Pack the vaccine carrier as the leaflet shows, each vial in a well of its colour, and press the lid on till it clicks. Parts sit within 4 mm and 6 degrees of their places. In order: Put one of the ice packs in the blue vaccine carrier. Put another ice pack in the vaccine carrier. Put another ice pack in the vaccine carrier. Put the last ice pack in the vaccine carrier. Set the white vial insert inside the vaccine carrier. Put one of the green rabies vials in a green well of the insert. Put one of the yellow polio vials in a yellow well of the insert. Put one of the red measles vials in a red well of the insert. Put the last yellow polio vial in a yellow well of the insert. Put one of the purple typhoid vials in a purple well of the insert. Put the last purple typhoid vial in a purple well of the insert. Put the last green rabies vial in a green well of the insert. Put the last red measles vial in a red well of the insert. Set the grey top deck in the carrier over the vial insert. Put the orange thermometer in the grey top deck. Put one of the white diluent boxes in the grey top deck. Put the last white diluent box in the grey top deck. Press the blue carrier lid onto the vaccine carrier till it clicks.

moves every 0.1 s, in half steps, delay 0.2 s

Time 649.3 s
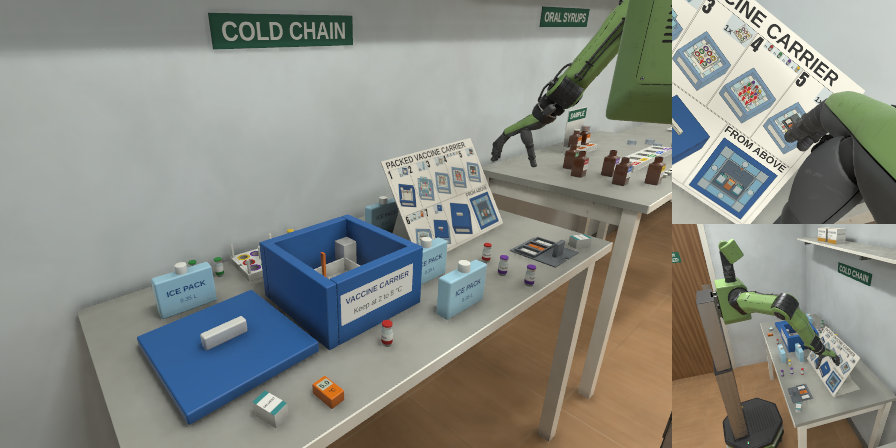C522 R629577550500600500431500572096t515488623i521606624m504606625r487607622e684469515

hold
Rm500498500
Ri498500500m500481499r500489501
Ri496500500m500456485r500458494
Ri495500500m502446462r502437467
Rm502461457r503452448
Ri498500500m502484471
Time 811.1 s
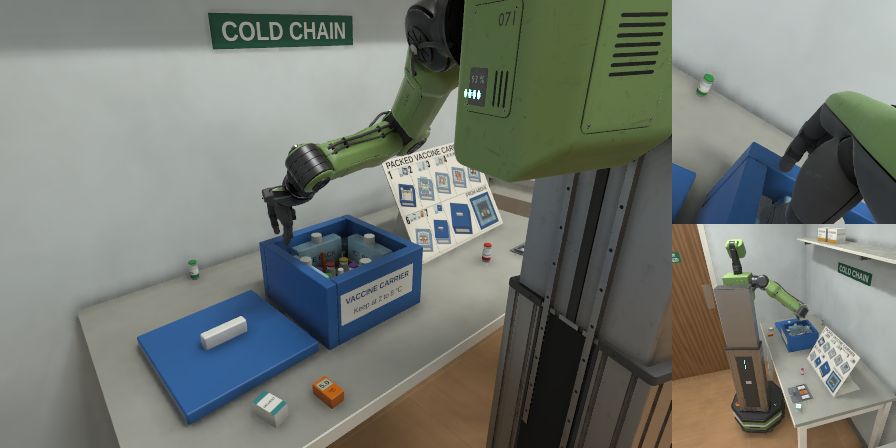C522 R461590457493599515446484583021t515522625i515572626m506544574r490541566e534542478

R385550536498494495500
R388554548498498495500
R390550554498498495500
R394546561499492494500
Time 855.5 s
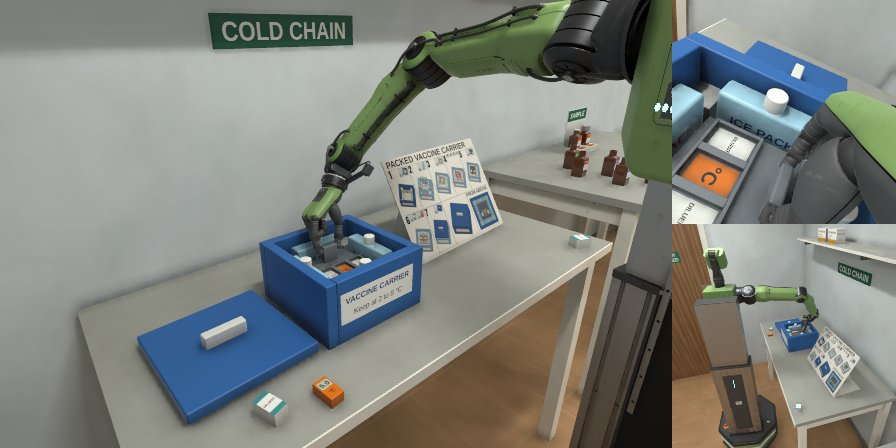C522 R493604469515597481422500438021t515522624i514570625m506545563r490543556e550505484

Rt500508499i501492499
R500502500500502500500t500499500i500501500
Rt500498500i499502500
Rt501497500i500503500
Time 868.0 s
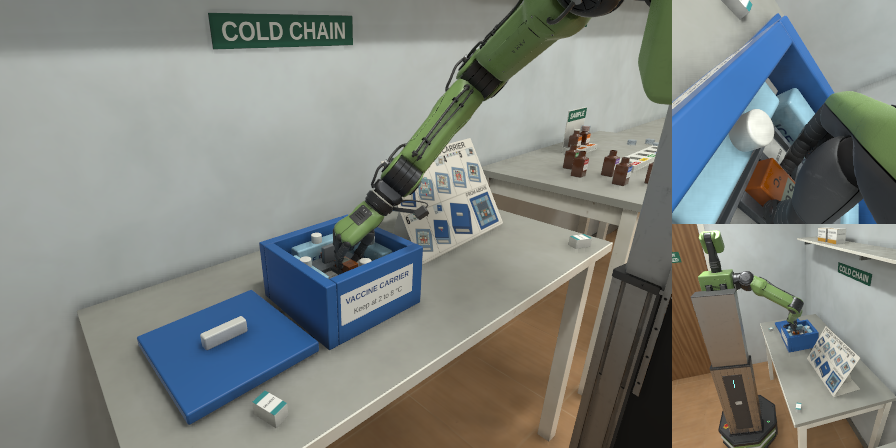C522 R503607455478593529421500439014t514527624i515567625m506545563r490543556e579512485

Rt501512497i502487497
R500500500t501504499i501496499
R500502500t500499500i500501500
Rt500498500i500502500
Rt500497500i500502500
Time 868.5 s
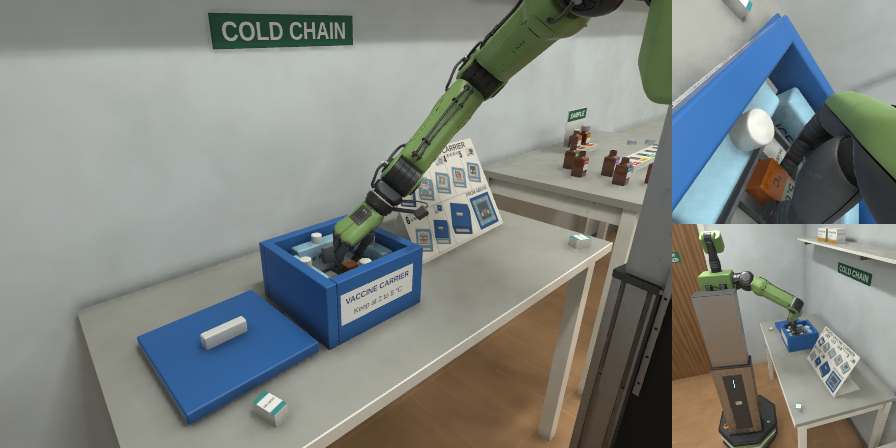C522 R503607455478593529421500439016t515526624i515568625m506545563r490543556e579513485

Rt500498500
R499498498i500502500m500500501r500500501
R499486498501500497500m500499505r500498505
R499476498500500496500m500499506r500499505
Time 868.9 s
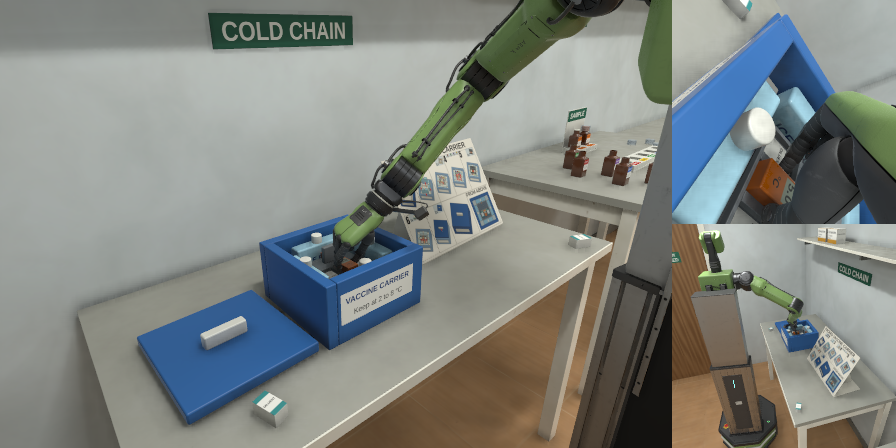C522 R503607455478593529421500439019t514523624i515570625m506545563r490543556e579513485

R496474500498510495500m500500506r500499505
R491480500494526496500m500500503r500499505
R484482498488544499500m500500502r500499505
R480484500483558501500m500500502
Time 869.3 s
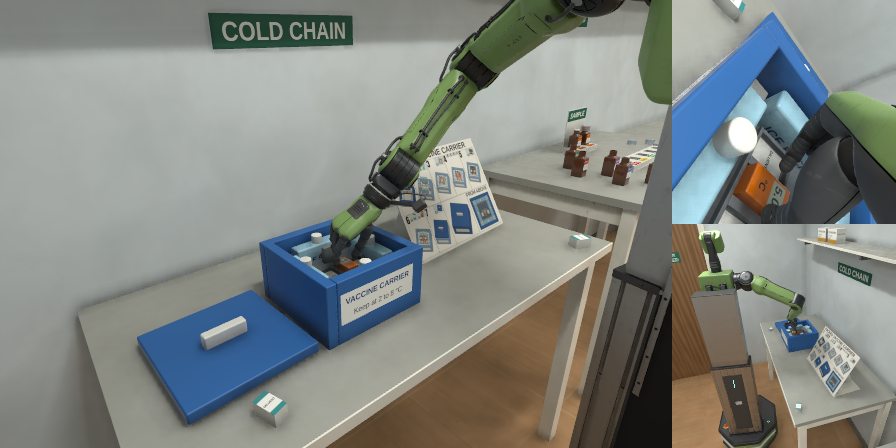C522 R502603455483594529416501446019t514523624i515571626m507544570r490541563e575507487

R478486499482566504500m500500502
R478486501482568508500t500495501i500504500m500500502
R477484502483574510500t500487501i500512500m500500502
R476484504483580512500t500485500i500514500
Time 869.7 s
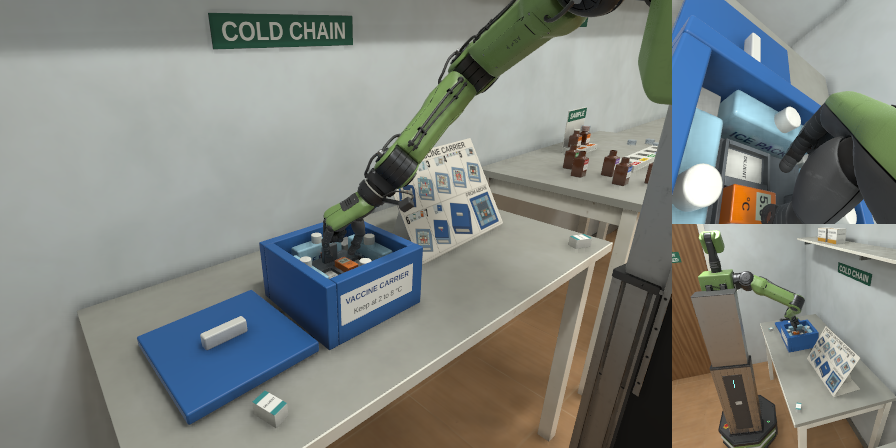C522 R499600455492597522401494488021t514522624i515573626m507544572r490540566e575511485

R475482507484584514500t501490500m500499502
R475480509486586513500i500504500
R477476512491590513500
R480472513493590510500
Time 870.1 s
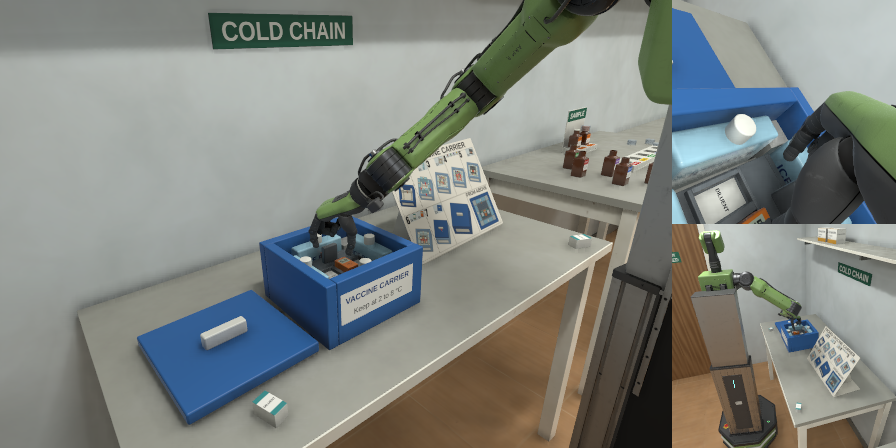C522 R494596456494599514413488547042t515508625i515586626m507543574r490540566e575523478

R484470514498584505500
R491472513499574503500
R496478511501554502500
R499484507502534499500
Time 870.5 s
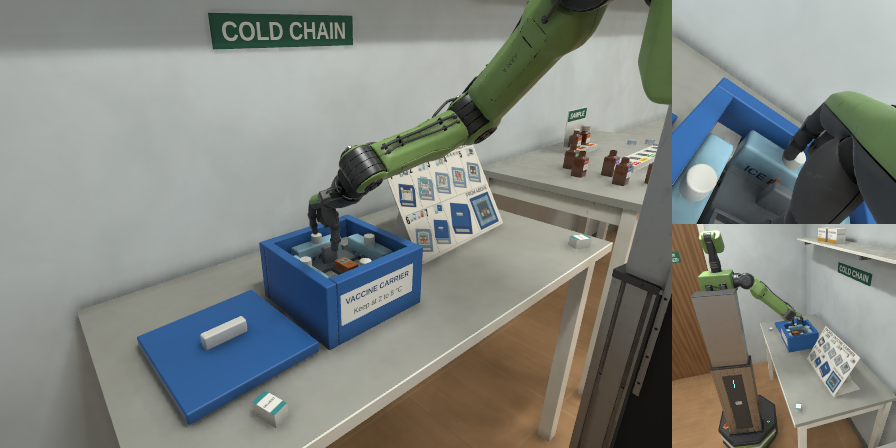C522 R491592458496599514450486586042t515508625i515586626m507543575r490540566e570533468

hold
R502496504502504499500
hold
hold
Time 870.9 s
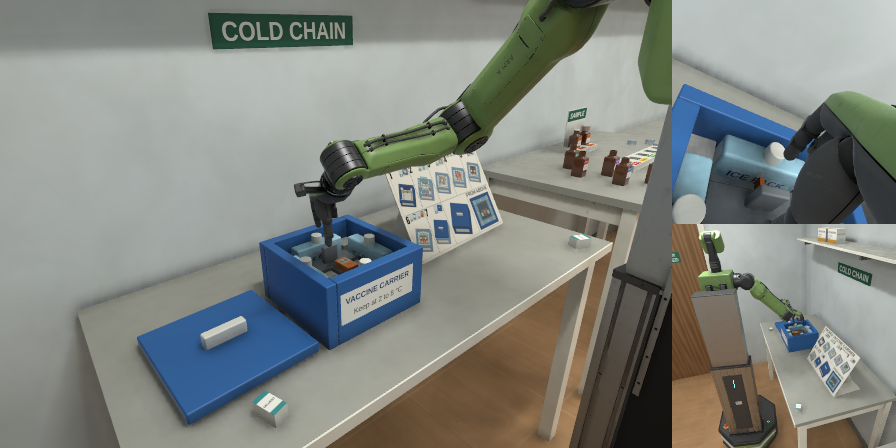C522 R491589459499599515470486594042t515508625i515586626m507543575r490540566e564536462

B500500501
B500500508
B500500520
R499500498 B500500535
R498500496 B500500549
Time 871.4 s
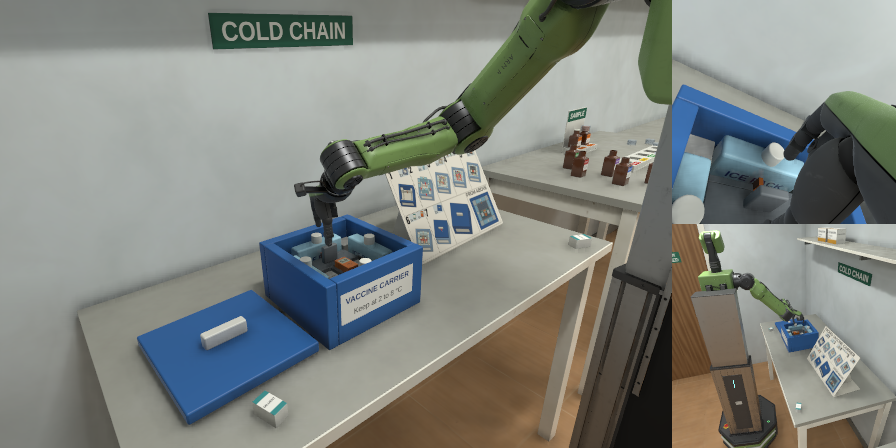C522 R490589457499599515469486594042t515508625i515586626m507543575r490540566e562536461

R498500496500500500500 B500500560
R498498496 B500500569
B500500574
B500500577
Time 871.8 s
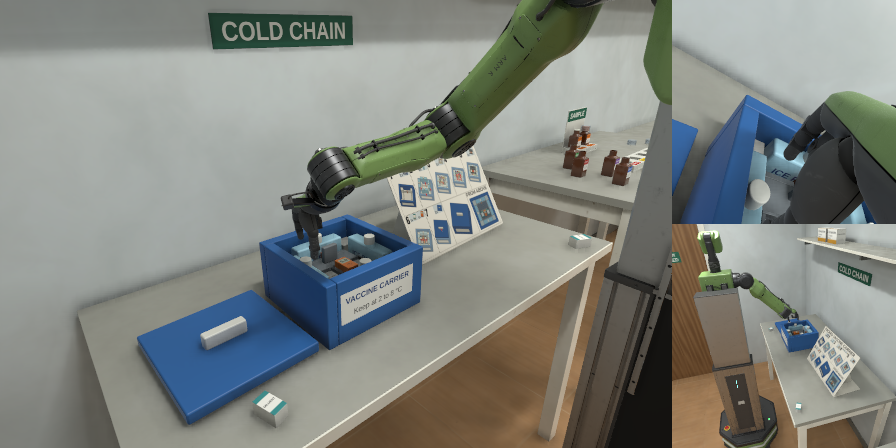C522 R480589436497599514455486588042t515508625i515586626m507543575r490540566e550536449

B500500576
B500500574
B500500568
B500500559
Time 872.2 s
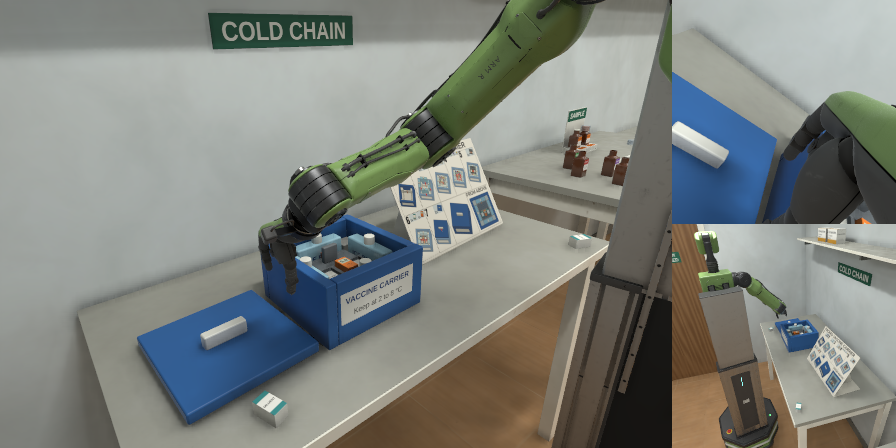C522 R471589402494599513437486576042t515508625i515586626m507543575r490540566e537536431

B500500546
R501500502 B500500533
B500500519
hold
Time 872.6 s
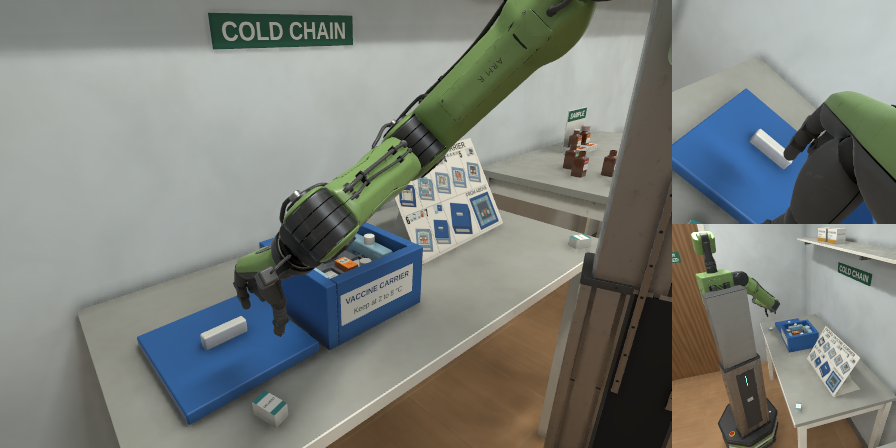C522 R469589379492599512426486566042t515508625i515586626m507543575r490540566e531536420

R501500502
hold
hold
R500500500
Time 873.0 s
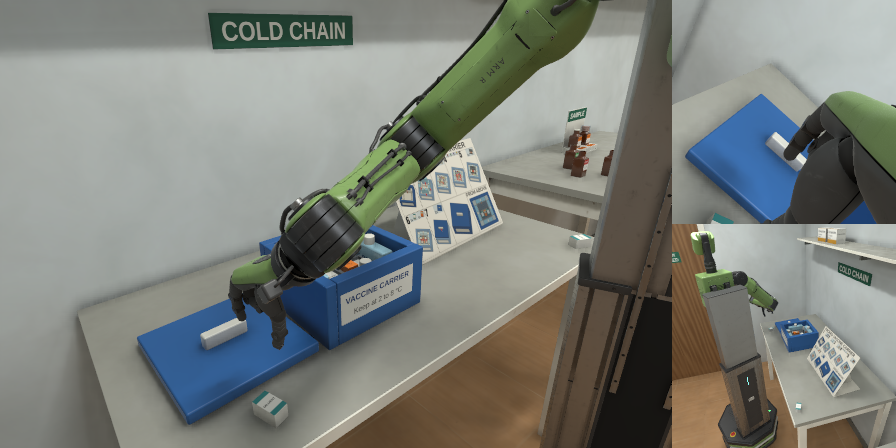C522 R470589374491599512424486563042t515508625i515586626m507543575r490540566e530536417

hold
hold
R500512500499500498500
R498530501497498497500
R499562503495496494500
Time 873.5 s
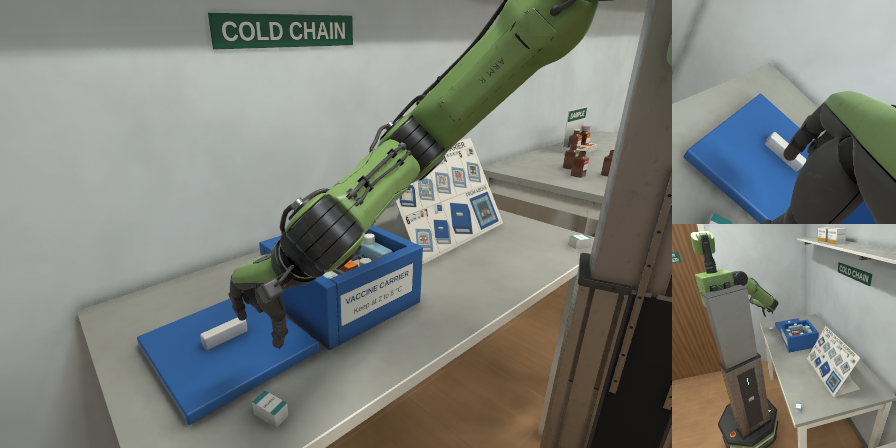C522 R470590375492599512424486564042t515508625i515586626m507543575r490540566e530536417

R498586505491494491500
R498598505491492489500
R498594505490492492500
R500572504490492493500
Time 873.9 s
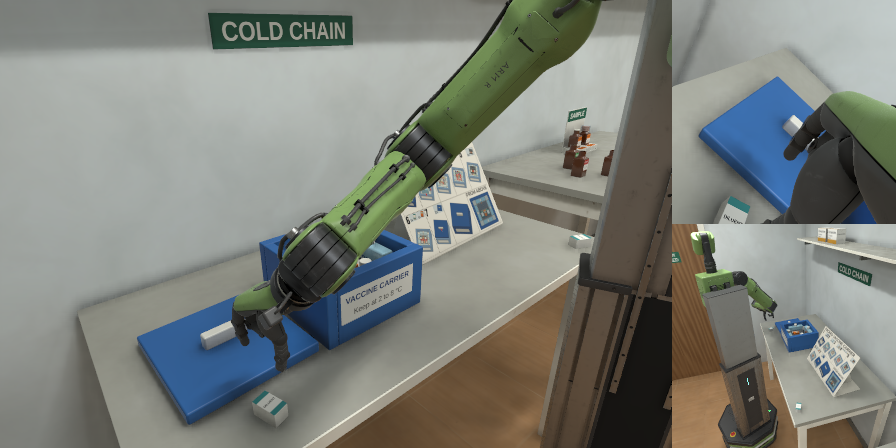C522 R469603375497600507422493562042t515508625i515586626m507543575r490540566e533539415

R502546504
R501520502497498499500
R501506502
hold
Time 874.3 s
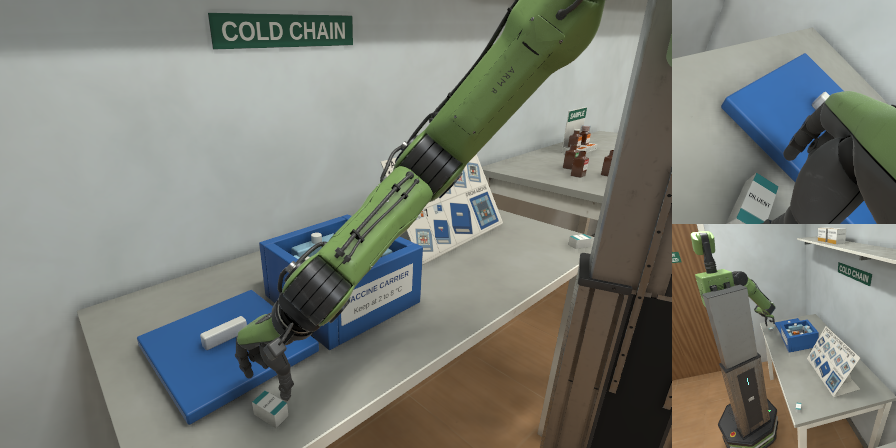C522 R469617376501600502419499558042t515508625i515586626m507543575r490540566e537543412

hold
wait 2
R500510500499500498500
R500524500497500497500
R500538500496500495500
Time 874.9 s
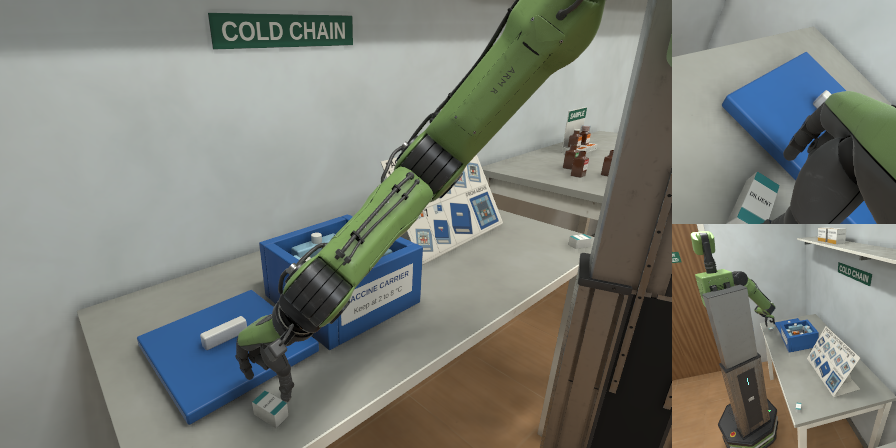C522 R469618376501600502419500558042t515508625i515586626m507543575r490540566e537543412

R500544500496500495500t500503500i500497500
R500538500496500495500t500504500i500496500
R500526500
R500514500t500503500i500496500
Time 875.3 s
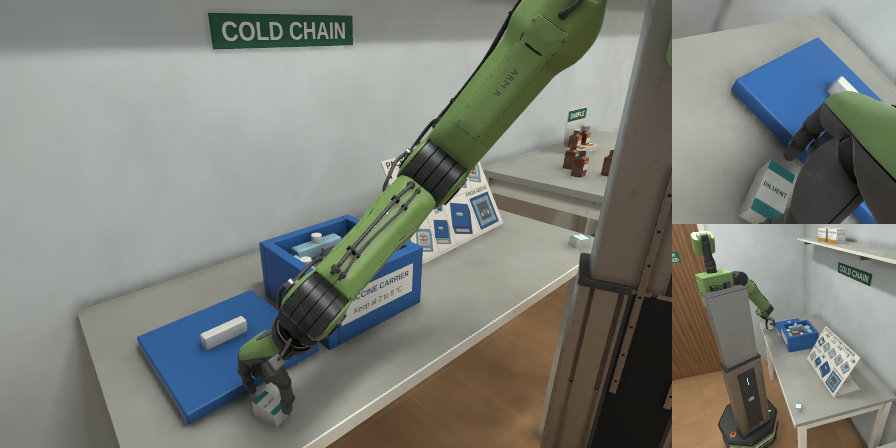C522 R469626376504600499419504558038t515510625i515584626m507543575r490540566e537545408

Ri500496500
Rt500502500i500495500
Rt500503500i500495500
Rt500504500i500495500
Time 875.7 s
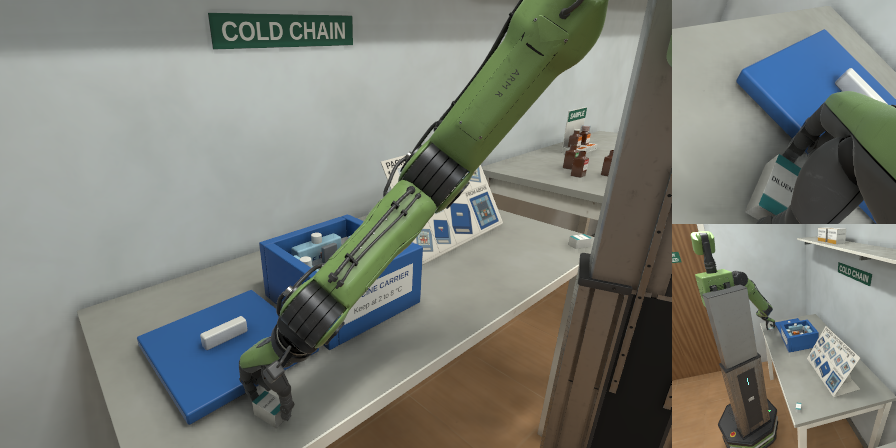C522 R469628376505600498419505558033t515513625i515579626m507543575r490540566e538545407

Ri500498500
Rt500503499i500495499m500500499
Rt500507499i501491499m500500497r500500498
R500498500t501511499i502487498r500500497
R502488499t501511499i502489498m500500497r500500497
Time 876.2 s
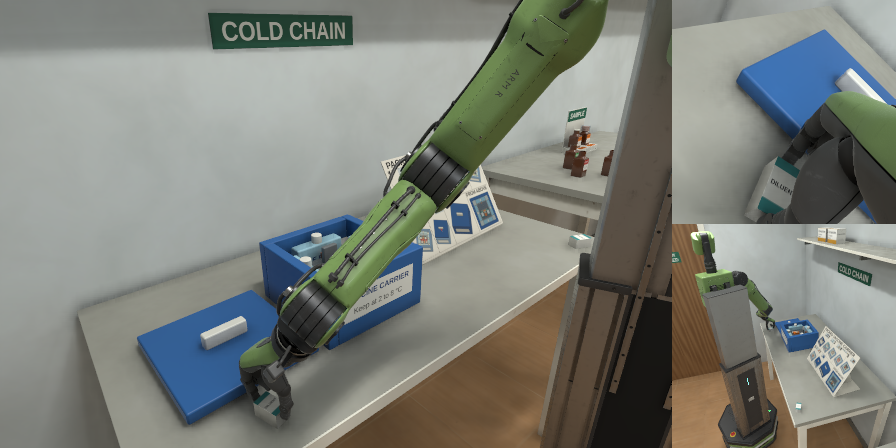C522 R469628376505600498419505558030t515514624i515576625m507543574r490540566e538545407

R502474495503500501500t501514498i501488498m500500497r500500497
R508454483503498503500m500500497r500500497
R512436468503496503500t501513498m500500497r500500497
R519418450503492503500
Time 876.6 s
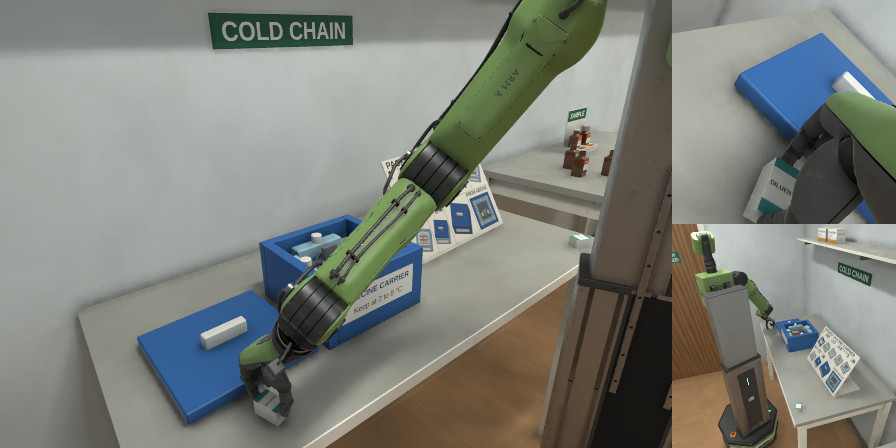C522 R470624375504600500419503558029t515515624i515575625m507543570r490540562e537544409

R524406437503486501500i501487498m500500497r500501497
R530400434503480501500
R532398435503478501500m500500497r500501498
R529406443501476502500
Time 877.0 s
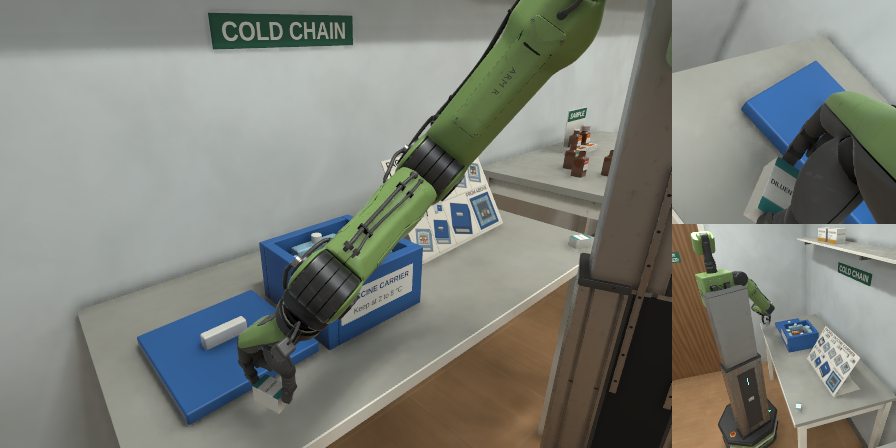C522 R474607365502600502414501552029t515515624i515575626m507543566r490541558e536543411

R526416451501476502500m500501498r500501499
R519440465501480502500
R513464479501486502500
R505484491
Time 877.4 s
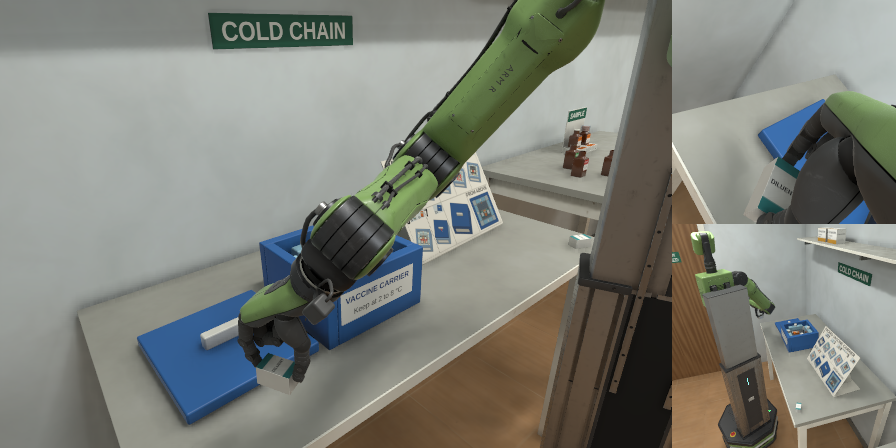C522 R479587354500600503407498536029t515515624i514575626m507544563r490542556e534542411

hold
hold
hold
hold
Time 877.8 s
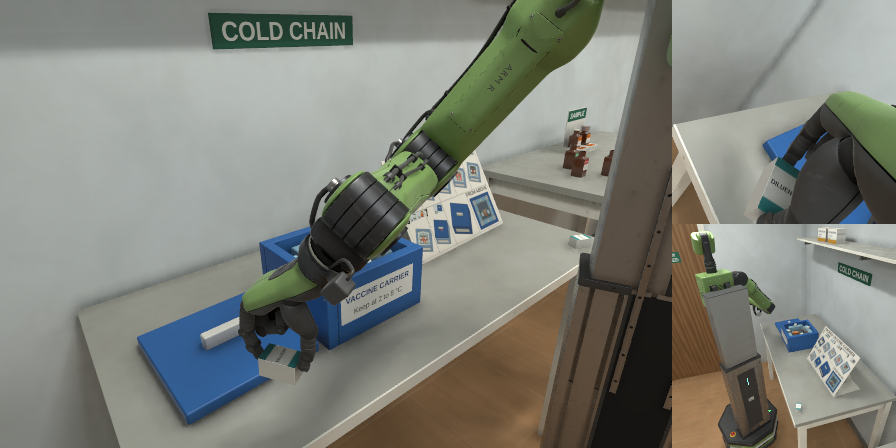C522 R480584352499600503405498533029t515515624i514575626m507544563r490542556e534541411

hold
B500500494
B500500482
R502500499 B500500467
R501500502 B500500455
Rt500512499i502487498m500501499r500501499 B500500445
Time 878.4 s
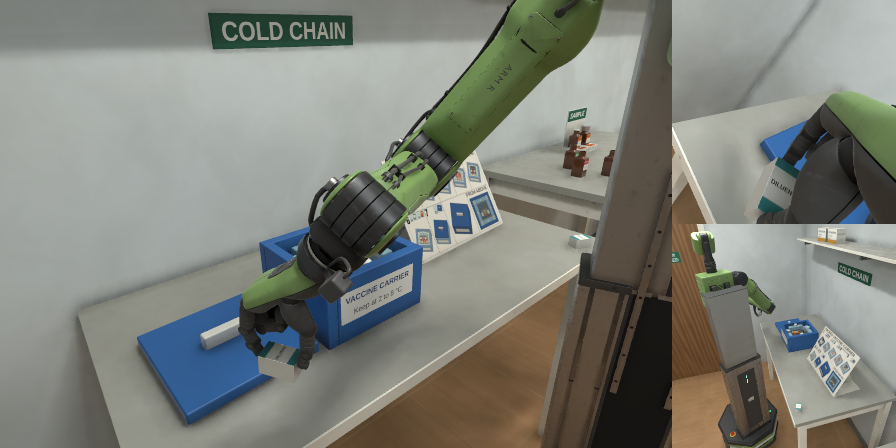C522 R479584357499600504407498536029t515515624i514575626m507544563r490542556e536541415

B500500435
R501500502 B500500428
B500500423
B500500422
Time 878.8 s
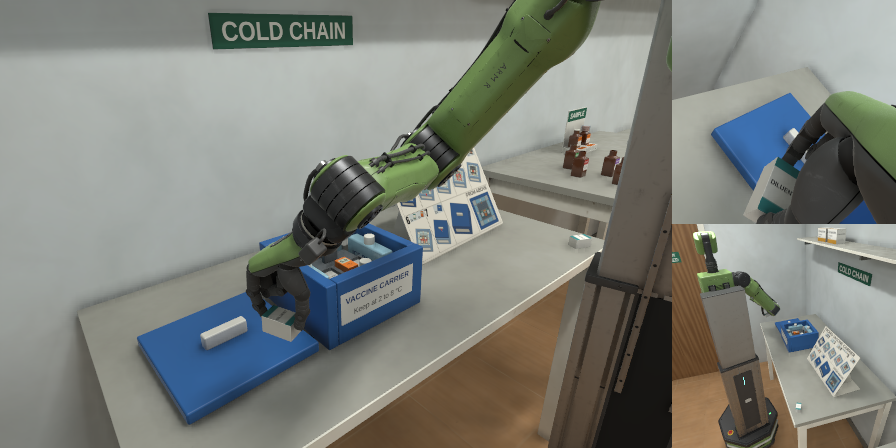C522 R477584382500600504414498551030t515515625i515574626m507545562r490543555e543541431

B500500421
B500500423
B500500427
B500500434
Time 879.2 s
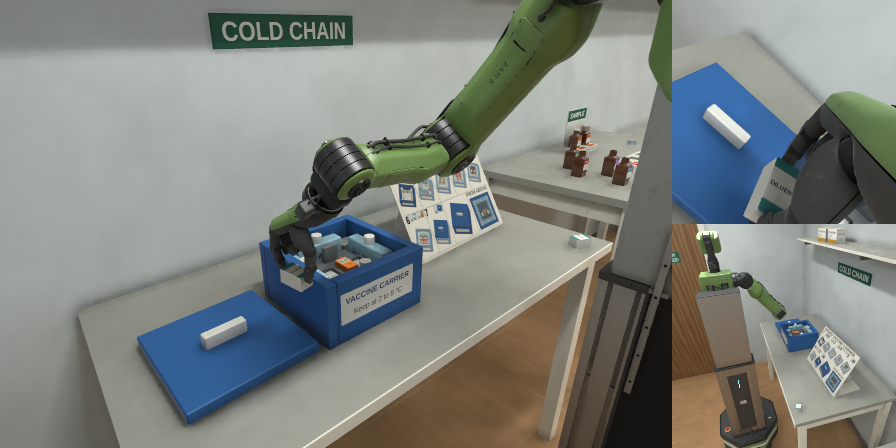C522 R482585416500600504427498569030t515515625i515574626m507545562r490543555e557541449

B500500444
B500500454
B500500466
R499500498 B500500479
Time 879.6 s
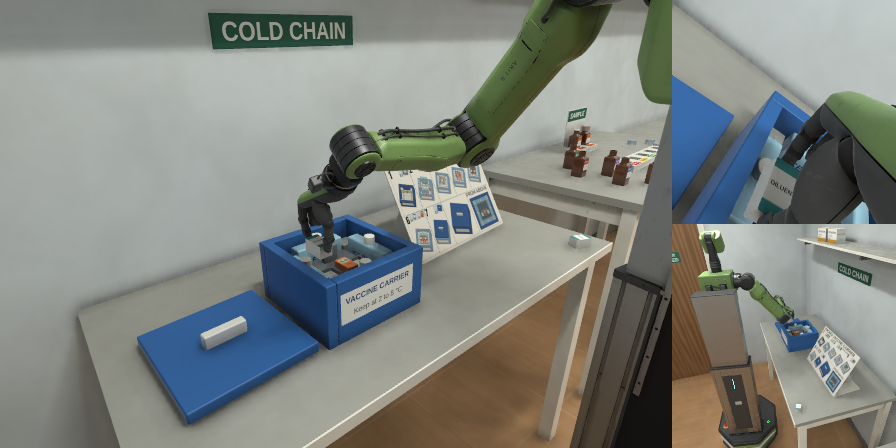C522 R490585441501600503441498581030t515515625i515574626m507545562r490543555e569541459

B500500492
R498498496
hold
hold
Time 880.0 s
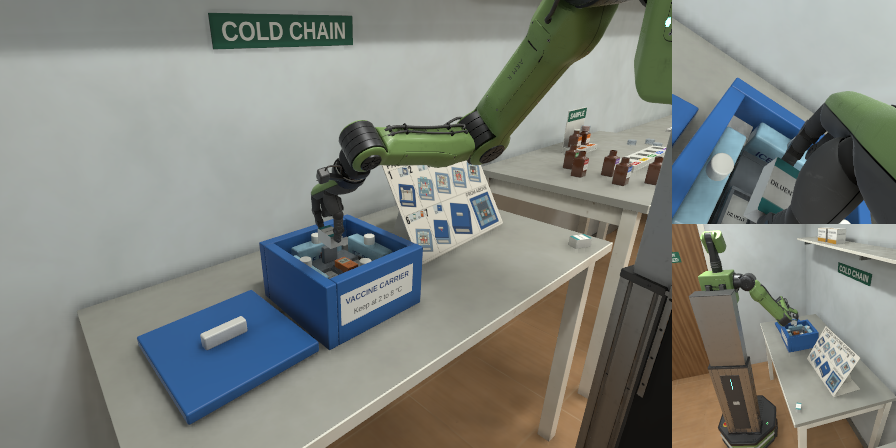C522 R494585448501600503446498584030t515515625i515574626m507545562r490543555e572541461

hold
R500502500
R501514502499498498500
R502532504499496498500
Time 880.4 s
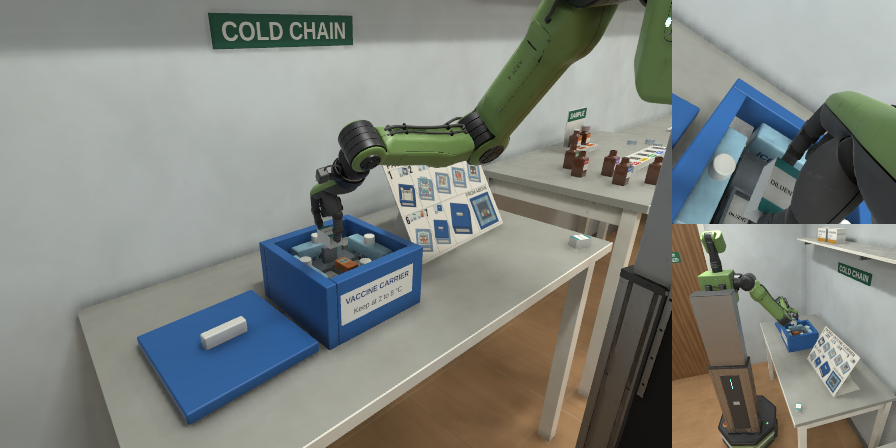C522 R494584448501600503445498584030t515515625i515574626m507545562r490543555e572541461

R501558506495494498500
R501576508493490499500
R501568508495490498500
R502548505496494500500
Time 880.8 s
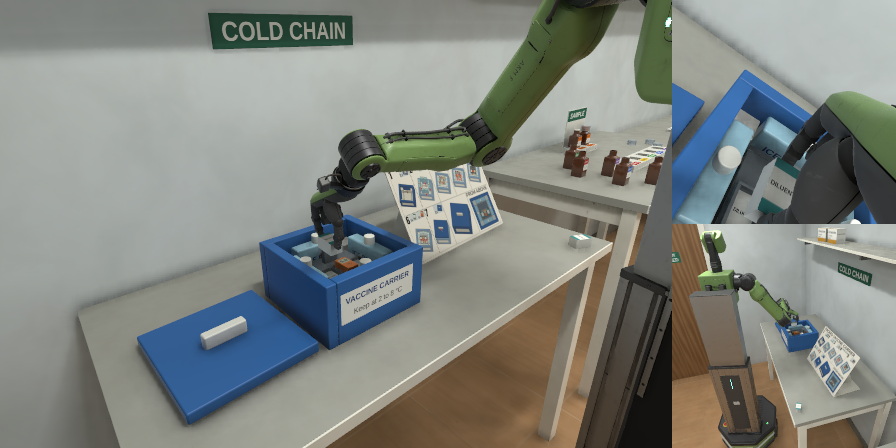C522 R494593449503600501443501582030t515515625i515574626m507545562r490543555e575543460

R501524502
hold
hold
hold
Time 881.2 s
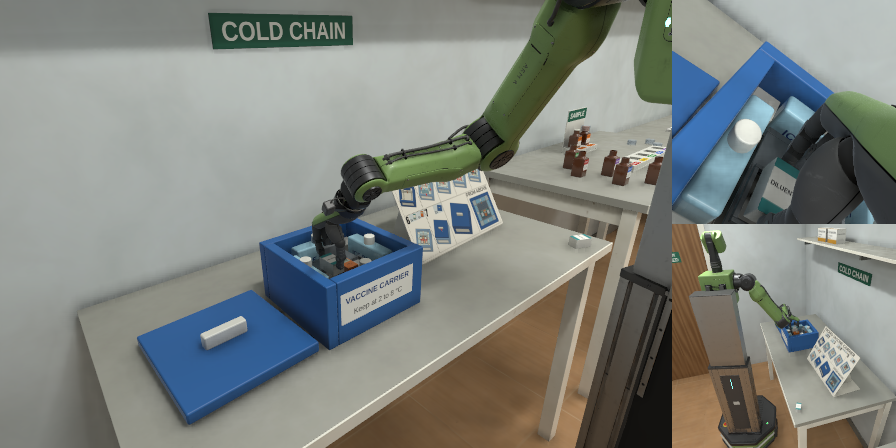C522 R494602450503600498440503580030t515515625i515574626m507545562r490543555e577544459

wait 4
R500502500500498500500
R498506501t501513498
R498510501
R500512500
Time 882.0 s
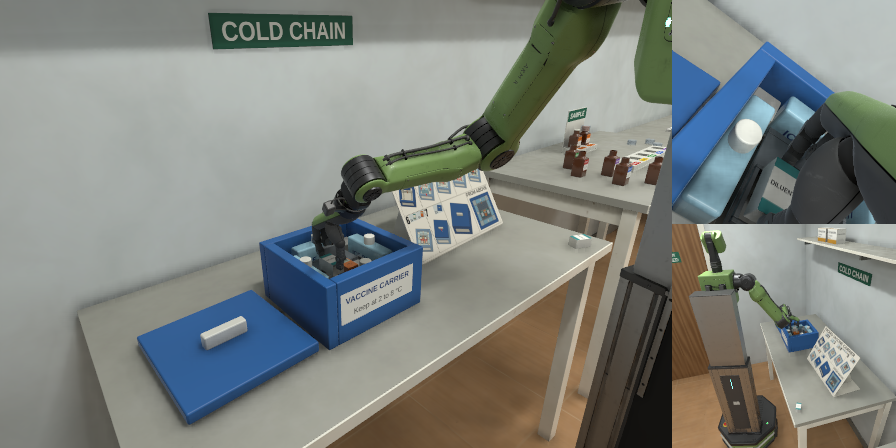C522 R494602450503600499439503579030t515515625i515574626m507545562r490543555e577544459

R500514500499500498500
R500514500
hold
hold
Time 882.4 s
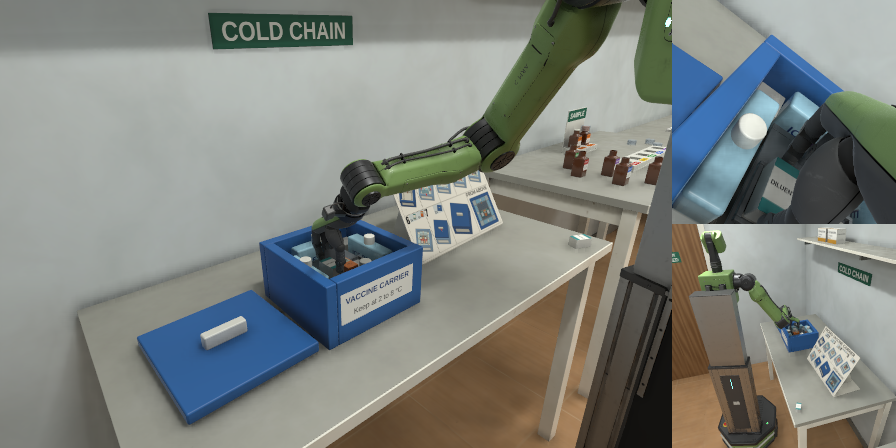C522 R494605450504600498439504579030t515515624i515574626m507545562r490543555e577545458

hold
R502502499t501506499i501494499
Rt500500501i500499500
R500502500500500500500t500499500i500502500
Rt500498500i500503500
